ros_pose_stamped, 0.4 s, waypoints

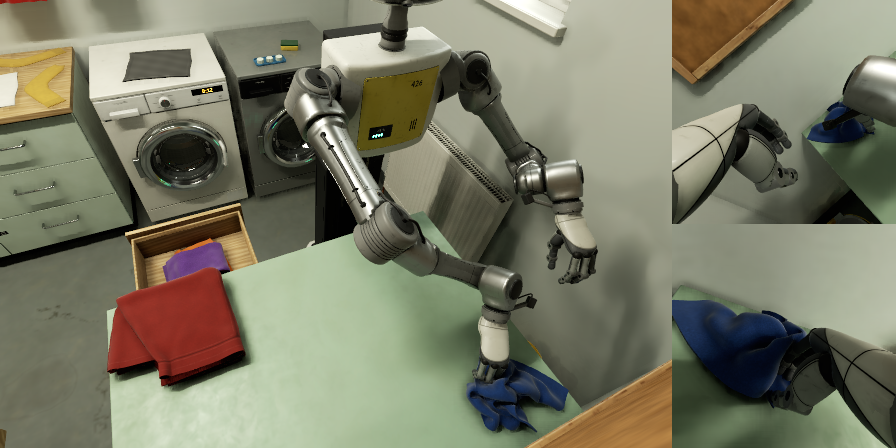R 705 8 819, 5 -3 -100, 84 -54 6, 24, tips 15 29 134, 25 70 135, 6 70 135, -11 70 131. L 617 222 1013, 21 -4 -98, -96 17 -21, 32, tips 15 -27 135, 25 -75 136, 7 -75 136, -11 -75 131. Base. Camera 849 -520 1748, -59 30 -75, 40 91 5
right_pose: {position: {x: 0.7049, y: 0.0076, z: 0.8188}, orientation: {x: 0.877, y: 0.480, z: 0.016, w: 0.026}}
right_gripper: {position: 0.0240}
right_thumb: {thumb_x: 0.0151, thumb_y: 0.0295, thumb_z: 0.1343}
right_index: {index_x: 0.0250, index_y: 0.0697, index_z: 0.1353}
right_middle: {middle_x: 0.0064, middle_y: 0.0697, middle_z: 0.1354}
right_ring: {ring_x: -0.0115, ring_y: 0.0697, ring_z: 0.1311}
left_pose: {position: {x: 0.6171, y: 0.2217, z: 1.0128}, orientation: {x: -0.639, y: 0.762, z: -0.081, w: 0.069}}
left_gripper: {position: 0.0317}
left_thumb: {thumb_x: 0.0146, thumb_y: -0.0267, thumb_z: 0.1346}
left_index: {index_x: 0.0247, index_y: -0.0747, index_z: 0.1358}
left_middle: {middle_x: 0.0068, middle_y: -0.0745, middle_z: 0.1355}
left_ring: {ring_x: -0.0112, ring_y: -0.0753, ring_z: 0.1311}
base: {forward: 0.0000, left: 0.0000, turn_left: 0.000}

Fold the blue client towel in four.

right_pose: {position: {x: 0.7054, y: 0.0073, z: 0.8134}, orientation: {x: 0.877, y: 0.479, z: 0.019, w: 0.035}}
right_gripper: {position: 0.0110}
right_thumb: {thumb_x: 0.0161, thumb_y: 0.0345, thumb_z: 0.1343}
right_index: {index_x: 0.0251, index_y: 0.0615, index_z: 0.1354}
right_middle: {middle_x: 0.0064, middle_y: 0.0611, middle_z: 0.1355}
right_ring: {ring_x: -0.0115, ring_y: 0.0615, ring_z: 0.1312}
left_pose: {position: {x: 0.6178, y: 0.2216, z: 1.0125}, orientation: {x: -0.635, y: 0.765, z: -0.080, w: 0.068}}
left_gripper: {position: 0.0314}
left_thumb: {thumb_x: 0.0144, thumb_y: -0.0273, thumb_z: 0.1345}
left_index: {index_x: 0.0247, index_y: -0.0742, index_z: 0.1357}
left_middle: {middle_x: 0.0068, middle_y: -0.0740, middle_z: 0.1355}
left_ring: {ring_x: -0.0111, ring_y: -0.0748, ring_z: 0.1310}
base: {forward: 0.0003, left: 0.0002, turn_left: 0.000}
